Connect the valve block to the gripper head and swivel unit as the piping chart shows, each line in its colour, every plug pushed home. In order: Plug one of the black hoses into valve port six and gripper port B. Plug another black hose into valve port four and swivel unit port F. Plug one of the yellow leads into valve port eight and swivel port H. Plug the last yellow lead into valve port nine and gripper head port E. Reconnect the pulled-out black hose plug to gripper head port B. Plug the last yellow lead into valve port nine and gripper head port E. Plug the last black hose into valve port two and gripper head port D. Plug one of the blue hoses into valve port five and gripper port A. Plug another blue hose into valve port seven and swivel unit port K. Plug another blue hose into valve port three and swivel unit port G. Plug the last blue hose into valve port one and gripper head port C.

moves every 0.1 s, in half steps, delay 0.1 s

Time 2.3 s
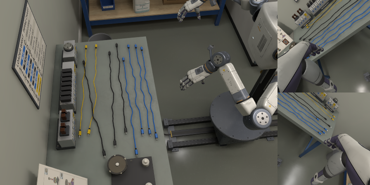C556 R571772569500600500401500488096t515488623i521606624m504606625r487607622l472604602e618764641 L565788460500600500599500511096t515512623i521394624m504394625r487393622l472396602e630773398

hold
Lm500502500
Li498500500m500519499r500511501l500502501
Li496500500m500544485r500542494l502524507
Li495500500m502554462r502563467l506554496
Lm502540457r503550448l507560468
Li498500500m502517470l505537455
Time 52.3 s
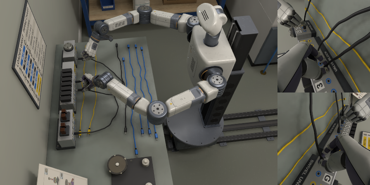C556 R407816532425566500513515402000t515537624i516557626m507544567r490542559l478541554e504790601 L415816472429567478516484403000t514464625i516444626m507456566r490458558l479459553e517782412

R495500503501500506500 L495500497499500506500
R496502501499500515500 L498502499497504515500
R500504498497498523500 L500504500495506524500e515508476
R501506498497496530500t501507498i501492497 L502506500497508530500
R500504498495496530500t501509498i501491497m500500499l501500499 L500504502497508531500
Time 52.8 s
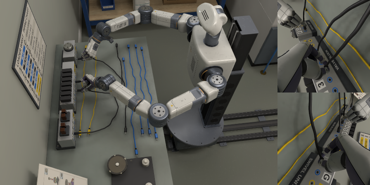C556 R407816532417556499512516402000t515537624i516557626m507544567r490542559l478541554e505792604 L414816472421557478515484402000t514464625i516445626m507456566r490458558l479459553e519784410

R500506500495496532500t501510497i501490496m500500498r499501498l500501498 L500508500495508532500
R499506502495496532500t501509497i501491497 L500506500495510530500
R498506500496496528500t501510497i502490497 L502506500496508526500t501492498r500500501l500500501
R498504500497496521500t501511496i502489496m500500498r500500499 L500504500497506521500
Rt501513496i502488496l500500499 L500504500499504513500
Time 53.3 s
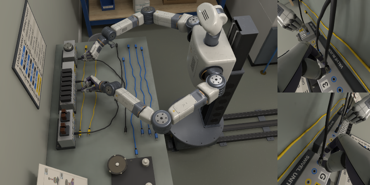C556 R407816532406534494512515402000t515537624i516556626m507545565r490543557l478542552e510798610 L414816472408534483512484402000t515464625i516445626m507456566r490458559l479459553e523790404

Ri502487495r500501499
hold
L498500500
hold
hold
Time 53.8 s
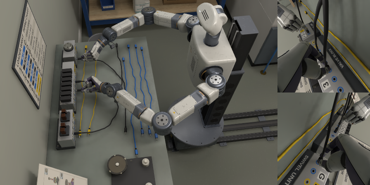C556 R407816532405531493512515402000t515536624i517555626m507545563r490543556l478542551e511799611 L414816472406531484511485402000t515464625i516445626m507456566r490458559l478459554e524793403

R496502499 L496500499
R494504499
R491504498 L493500497
R487502499 L489502498t501491497i502509497r500500499
R485502497 L487502497t501489497i502510497m500500499l500500499
R483502498 L485504495t501488496i502511496m500500498r500500498l500499498
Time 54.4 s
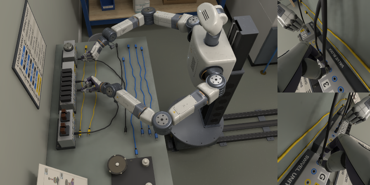C556 R406817532405531493512515402000t515536624i517555626m507545563r490543556l478542551e511800610 L414816472406531485511485402000t515464625i516445626m507456566r490458559l478459554e523792404

R483502498e492496492 L482504494t501487496i502512495r500499498
R479502499e490494492 L483506496t501486496i501514495m500499498l500499498e496492509
R477504499 L480506494i501513495r499499498e492488508
R475504498 L478506493
R473506498 L477508491
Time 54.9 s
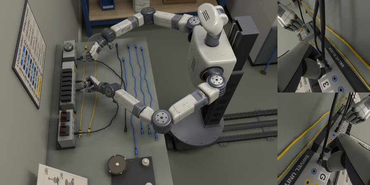C556 R405816532405531493512515402000t515536625i517555625m507545563r490543556l478542551e509799609 L412815472406530485511485402000t515463625i516445626m507455564r490457557l478458551e522791405

L477510491
R482506500 L480510492
R484506500 L486508495
R488504501 L491506496
R492504500 L496504499
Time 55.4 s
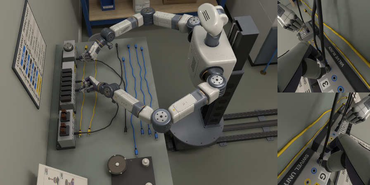C556 R404816531405531493512515402000t515536625i517555625m507545563r490543556l478542551e509799608 L411816471406530485511485402000t515463625i516445626m507455563r489457556l478458551e522790405

R494502501 L500504500
R498502500 L502502500
R498502500 L502502500
Lt501490497i502510497m500500499
Lt501493498i501507498m500501500r500501501l501501501
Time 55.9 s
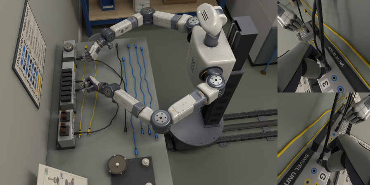C556 R404816532405531493512515402000t515536625i517555625m507545563r490543556l478542551e509799609 L412816471406530484511485402000t515463625i516444626m507455563r489457556l478458551e522791405

Lm500501502r500501502l501501502
Lr500501502
Lm499500503r500500502
Rt501512496i501490496 L502502501t501494498i501507498r500500502l501500501
R500502500t501504498i500497498m499500502r500499502l501499503 Lt500499499i500501499m500499503r500502503l500500502
R502498501t500496500i499505500m499499507r500499505l501498507 L504498501t500504499i499495499m500499504r500501503l500500503
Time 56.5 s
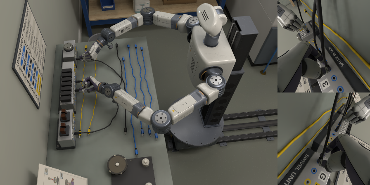C556 R404816532405531493512515402000t515536624i516556625m507545563r490543556l478541551e509799609 L412816472406531484511485402000t514464625i516444626m506456567r490458559l479459553e522791405

R502492500t500494500i499508500r500498505l501498505 L504492501t501505499i499492499m500501507l500500504
R504482501t501493500i499508500m500500504 L504480501t501505500i499492500m500502505r500500502l500500503
R508470500t500496500i499505500m500500502r500500502l500500502 L506470501i499495500m500501504r500500502
R519460502i500501500m500500502r500500502 L517460502i500498500m500500501r500500502
R531452503m500500502r500500502 L531452503r500500502l500501501
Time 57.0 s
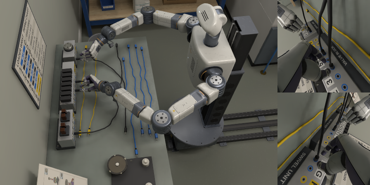C556 R406812532405531493512515402009t515529624i515564625m506544571r490542562l478539558e510798610 L413812472406531484511484402008t515470624i515436625m506456574r490459563l478459558e523789404

R536452504m500500502r500500502l501500501 L538452503r500500502
R532462505m500500502r500500502l501500501 L531462503l501501501
R519478502m500500502 L519476504r500501501
R506492501500500500500r500499501
Ll500501501
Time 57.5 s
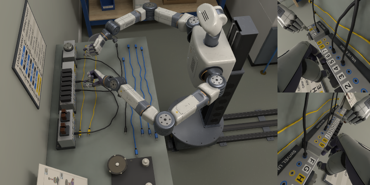C556 R413803532405531493512515402009t515529624i515564625m506544574r490541565l479539559e512794615 L421802473406530484511485402009t515471625i515436625m506456574r490460566l479460559e525786400

R500500500r500499501
hold
R500500502502502500500 L500500500500498498500
R497498505503506495500 L501498496499494494500
R496496509504510491500 L500496490498488490500
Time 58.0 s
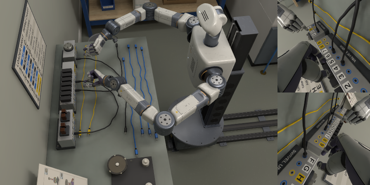C556 R413803533405531494511516402009t515529624i515564625m506544574r490540566l479539559e512793615 L421802472407531483512484402009t515471625i515436625m506456574r490460566l478461560e525785400

R495494514505516486500 L500494482498480484500
R495494515506520482500 L499492478497474480500
R494492518508524480500 L498490476496472476500
R492492520507526478500 L498494476498472476500
R492490520505528478500e482470477 L498492474499470478500
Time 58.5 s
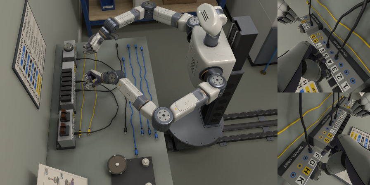C556 R411802537411544512497521402009t515529624i515564625m506544574r490540566l479539559e510790612 L421801467418545465528479406009t515471625i515436625m506456574r490460566l478461560e523781403

R492490520503530479500e485470479 L497492472501470477500
R491492523501530479500 L497492470503470479500
R491496523500532482500 L499496469504470481500
R489494523498534484500 L498494467505470485500
R491496523495534487500 L499496469507472488500
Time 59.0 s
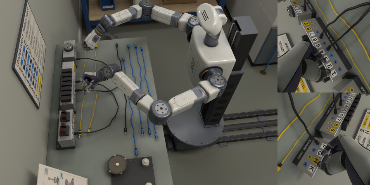C556 R410801544427559534475524406009t515529624i515564625m506544574r490540566l479539559e506783606 L421800458440560447547474416009t515471625i515436625m506456574r490460566l478461560e520775408

R491498523493534489500 L498498466508474492500
R491502523492536494500 L498502466507474496500
R491504523493536497500 L498504466506476501500
R492504520494536501500 L500504467507476503500
R492504520493536504500 L500504467507478504500e507500488
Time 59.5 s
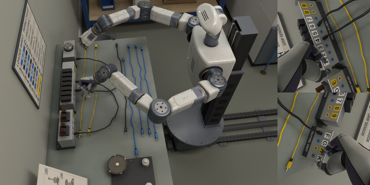C556 R408801551445566551449521417009t515529624i515564625m506544574r490540566l479539559e503781602 L421801449456566440564477427009t515471625i515436625m506456574r490460566l478461560e519774410

R492504520493536506500 L503504469506480509500e507500486
R492506520494536510500 L501504469505482511500e512502481
R494506518496536511500 L502506473505482511500
R493506516497534513500 L502506473503482512500
R493506516499534513500 L502506475501484514500
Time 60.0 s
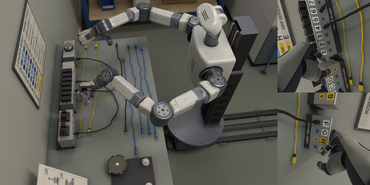C556 R407802556459566563423512437009t515529624i515564625m506544574r490540566l479539559e502782599 L422802441461566436578486439009t515471625i515436625m506456574r490460566l478461560e521775406

R493506516501534514500 L502506475501484514500
R495506515501536514500e491496478 L502506475499484515500
R495506515503536514500e488496474 L503506477500484516500
R493502514504534516500 L501504479498486517500
R493504514506534515500 L501504477498486517500
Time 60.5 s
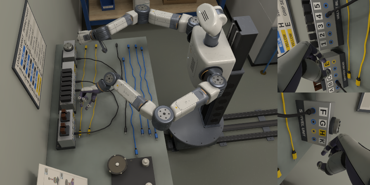C556 R406803561472561574407502464009t515529624i515564625m506544574r490540566l479539559e499782593 L423803435462561431587498451009t515471625i515436625m506456574r490460566l478461560e523778402

R493504512507534513500 L501504479497484515500
R495506512507532511500 L501506479497484513500
R494504510506526509500 L500504484496488511500
R496504509504520507500 L502504489498492509500
R499502504503512505500 L501502494499494506500
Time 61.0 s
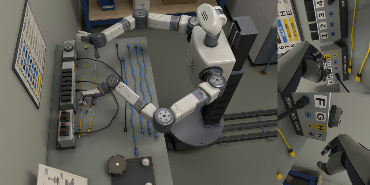C556 R405804565487555582401493490009t515529624i515564625m506544574r490540566l479539559e496783583 L423804429464555425592507461009t515471625i515436625m506456574r490460566l478461560e524781401

hold
hold
hold
hold
B498500500
B491500500
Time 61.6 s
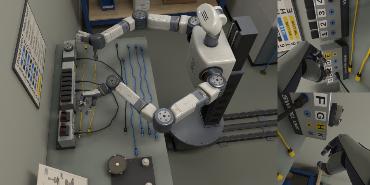C556 R405804565489554583401491493009t515529624i515564625m506544574r490540566l479539559e496783581 L423804429464554424593509463009t515471625i515436625m506456574r490460566l478461560e524781401

B479500499
R502496501 B472500498
B475500498
hold
hold
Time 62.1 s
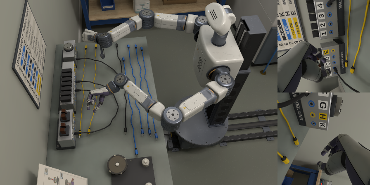C556 R416803567489554583401490493009t515529624i515564625m506544574r490540566l479539559e506783583 L434803431464554424592510463009t515471625i515436625m506456574r490460566l478461560e533781403

L491510498500500498500
hold
hold
hold
hold
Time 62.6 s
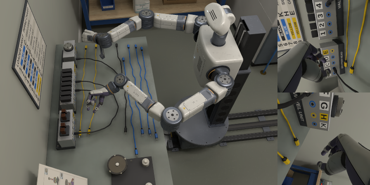C556 R415804567490554583401491493009t515529624i515564625m506544574r490540566l479539559e506783583 L433804431464554424592509463009t515471625i515436625m506456574r490460566l478461560e533781403

hold
hold
hold
R491500498 L492500500
R479500497 L479500497
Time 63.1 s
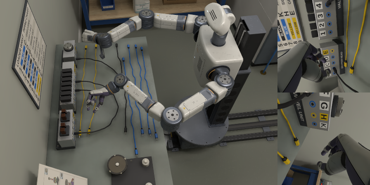C556 R415804567490554583401491493009t515529624i515564625m506544574r490540566l479539559e506783583 L433804431464554424592509463009t515471625i515436625m506456574r490460566l478461560e533781403

R464500494 L466502496
R457500494 L457502494
R462500495 L462502495
R472500496 L474500496
L487500499
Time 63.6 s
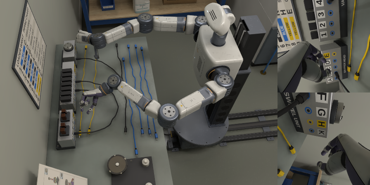C556 R406804566490554583401492494009t515529624i515564625m506544574r490540566l479539559e505783573 L424804429464554424592509463009t515471625i515436625m506456574r490460566l478461560e530782408

R496498499
hold
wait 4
L498500500
hold
hold
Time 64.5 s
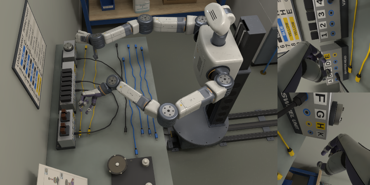C556 R405804566490554583401491493009t515529624i515564625m506544574r490540566l479539559e504783570 L423804429464554424592509463009t515471625i515436625m506456574r490460566l478461560e529782409

hold
R501518498500502500500i500501500
R501540496500504500500
R500564492500506500500
R498578492500506500500
R498582492500504500500
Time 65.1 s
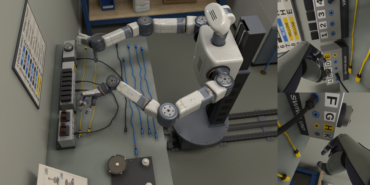C556 R405811565492554584400491496010t515529624i516565625m506544574r490540566l479539559e504786568 L423804429464554424592509463009t515471625i515436625m506456574r490460566l478461560e529782409

R499574496
R501558496500502500500
R500540500
R500524498
R500516500
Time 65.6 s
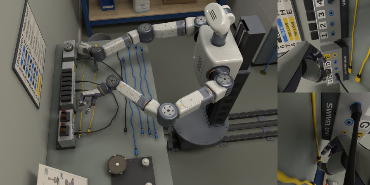C556 R405828564494554584400491499010t515529624i516565625m506544574r490540566l479539559e505794562 L422804429464554424592509463009t515471625i515436625m506456574r490460566l478461560e529782409

Rt502500500
hold
hold
Rt504504500i500496500
hold
Ri500496500
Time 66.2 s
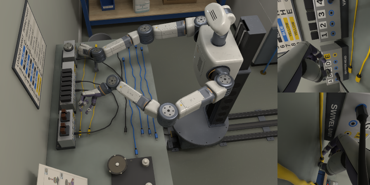C556 R405830564494554584400491499008t512530624i516563625m506544574r490540566l479539559e505795561 L423804429464554424592509463009t515471625i515436625m506456574r490460566l478461560e529782409

Rt503504500i500495500
Rt503504500
Rt503505500i501494500
Rt503505500i501493499
Rt503505500i501492499
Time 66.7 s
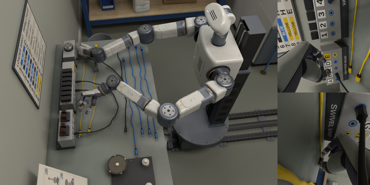C556 R405829564494554584400491499002t512535624i516559626m506544574r490540566l479539559e505795561 L423804429464554424592509463009t515471625i515436625m506456574r490460566l478461560e529782409

Rt502503500i501492499
Rt503504499i501493498r500500499
Rt503508497i502490496m500500497r500500497l500500498
Rt503512496i502487495
Ri502487495m500500497r500500497l501500497
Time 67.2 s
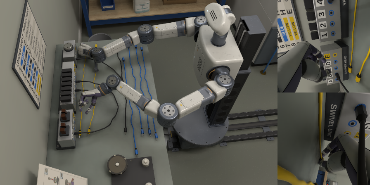C556 R405829564494554584400491498000t513537624i516556626m506544572r490540564l479539558e505795561 L423804429464554424592509463009t515471625i515436625m506456574r490460566l478461560e529782409

Ri503486495m500500497r500500497
Rm500500497r500500497l501501498
Rm500500497r500500497l500500498
hold
Rm500500497r500501497l500500498
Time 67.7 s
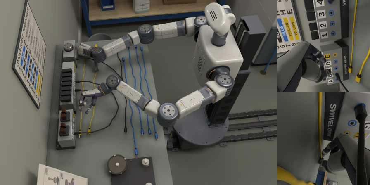C556 R405829564494554584400490499000t513537624i517556626m506544568r490540560l479540554e505795561 L423804429464554424592509463009t515471625i515436625m506456574r490460566l478461560e529782409

R500504500
R502498500m500500497r500501498l500501498
R502490500
R506478501500498498500
R510464500500494498500t502508498i500490497m500501498r500501499l500501499e497478540
R516456498500492498500t502505499i499494498m500501500
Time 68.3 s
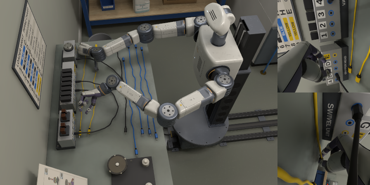C556 R405827564494554584400491498000t513537624i518556626m506544564r490541557l478541552e505794564 L422804429464554424592509463009t515471625i515436625m506456574r490460566l478461560e529782409

R522450499500490500500i500493498m500500501r500501501l500500501
R534454496501486498500i501494498m500500503
R548456495501480496500t501507498i501493498
R566460491501474494500t501509497i501492497m500500501
R582464491501468494500t501510497i501491497m500500499e526484603
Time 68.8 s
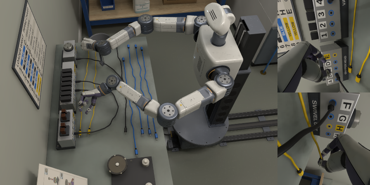C556 R412816562485554583401493486000t514536625i516556626m506545566r490542558l478541553e506789581 L422804429464554424592509463009t515471625i515436625m506456574r490460566l478461560e529782409

R590470491503464493500i501490496m500500498r499500499l501501499
R594474490503462493500t501511496i502489496r499501498
R593474486501466494500t501513496i502488496m500500498
R595476484501474494500l500500499
R598480481501482496500t502512496e524484542
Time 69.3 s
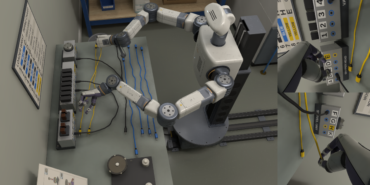C556 R434808559462554575410498456000t514537624i516556626m506545564r490543557l479542552e515786605 L423804429464554424592509463009t515471625i515436625m506456574r490460566l478461560e529782409

R600484478i502487495
R601486476500498498500
R601488474
R593490484
R580496498
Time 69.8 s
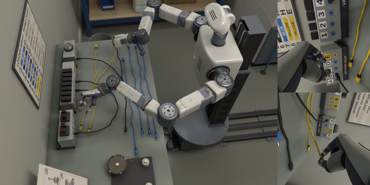C556 R460804554456554572414499448000t514536624i516555626m507545563r490543556l478542551e518784612 L423804429464554424592509463009t515471625i515436625m506456574r490460566l478461560e529782409

R562502518
R544508539
R531510552t501510497i502489496e538500548
R523512554t500506498i501493498e543500551
R519510547t500505498i501494498m500500501r500500501l501500501e542498546 Le500492502
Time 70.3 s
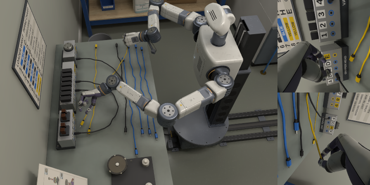C556 R475804560457554572414499449000t514536624i516555626m507545563r490543556l478542551e524785619 L422804429464554424592509463009t515471625i515436625m506456574r490460566l478461560e529782409

R514508534t501506498m500500502r500499502l501499502
R509504520m500499503
Rr500499502
hold
hold
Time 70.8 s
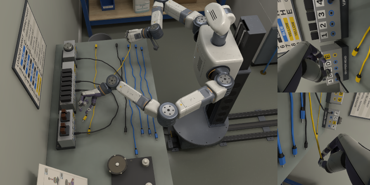C556 R478806567457554572414500449000t514536624i516556626m507544566r490542559l479541553e531785626 L423804429464554424592509463009t515471625i515436625m506456574r490460566l478461560e529781409

hold
L497516507500498500500
L495536515
R498502500 L494562528500496500500
L493574532500494500500
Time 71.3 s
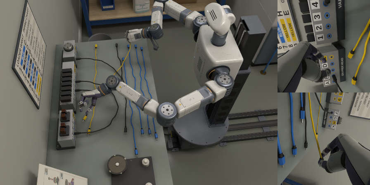C556 R478806567457554572414500449000t514536624i516556626m507544566r490542559l479541553e531785626 L422809431465554424593509464009t515471625i515436625m506456574r490460566l478461560e528783410

L493582530500494500500
L493576522500496500500
L495558512
L497542505
L498526500
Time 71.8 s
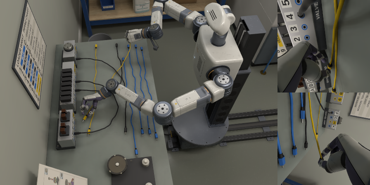C556 R478806567457554572414500449000t514536624i516556626m507544566r490542559l479541553e531785626 L420827437468555423594509467009t515471625i515436625m506456574r490460566l478461560e525792418

L500518498
Le498496500
L500508498500498500500
Rt500506498m500500501l500500501 Lt504501500
Lt505501500
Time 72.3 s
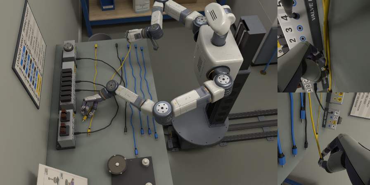C556 R478806567457554572414500449000t514536624i516556626m507544566r490542559l479541553e531785626 L420829437468554422594509468008t512470624i515436625m506456574r490460566l478461560e525793419

Lt504495500i500504500
Lt503496500
Li500504500
Lt503495500i500504500
Li500505500
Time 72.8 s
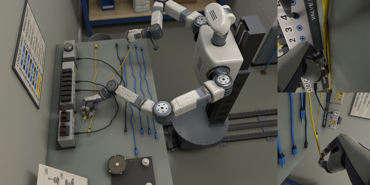C556 R478806567457554572414500449000t513536624i516556626m507544567r490542559l478541554e531785626 L420829437468554422594509468005t512468624i515439625m506456574r490460566l478461560e525793419

Lt503495500i501505500
Lt503497499i501504498
Lt503493498i501508497m500500498r500499498l501499498
Lm500500497r500500497
Lt503494498i501507498m500500497r500500497l501500497
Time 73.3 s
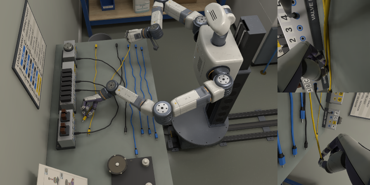C556 R478806567457554572414500449000t513536624i516556626m507544567r490542559l478541554e531785626 L420829437468554422594509468000t513464624i516442625m506456573r490460565l479461559e525793419

Lt503494498i502508497m500500497r500500497l500500498
Lt503493498i502509497m500500497r500500497l500500498
Lt503492498i502511496m500500497r500500497l501499498
hold
L502504500t502492498m500500497r500499497l501499498
L502500500
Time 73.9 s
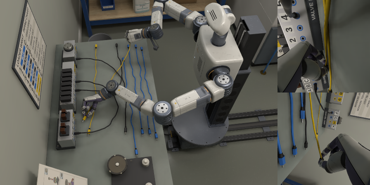C556 R478806567457554572414500449000t513536624i516556626m507544567r490542559l478541554e531785626 L420829437468554422594509468000t513463623i516443625m506456568r490460560l479460555e525793419

L502492500m500500497r500499498l500500498
L504484499
L511474502t501495498i501507498m500500497r500499498l500499498
L521468503t501497499i500504499m500499499r500499499l500499499
L534466504m500500501r500499501l500500501
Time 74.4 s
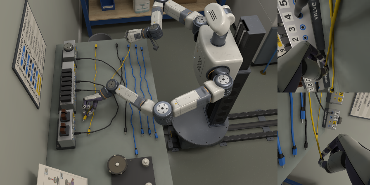C556 R478806567457554572414500449000t513536624i516556626m507544567r490542559l478541554e531785626 L421827437468554422594509468000t514464624i516444625m507456564r490459557l479459552e525792418

R500502498 L547466507
R501504498 L562472510m500501502
R501506496 L573478514t501495499m500500501
R501508496 L581484514500498500500t500494498i501506498e520488464
R501510494 L588486514t500492498i501507498m500499499r499500499l500500499
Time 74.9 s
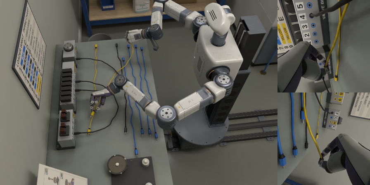C556 R478807567457554572414500449000t513536624i516556626m507544567r490542559l478541554e530785626 L435819440468554422594509468000t514464624i516444625m507456566r490458558l478459553e530789409

R501510496 L590490516500498498500i502508497m500499498l500499499
R501510496 L590490516t501491497i501510496r500499498l500499498
R501510496 L590490516500496498500t502491497i502510496m500500498
R501510494 L590490516t502490497e514490480
R501510494 L590490516
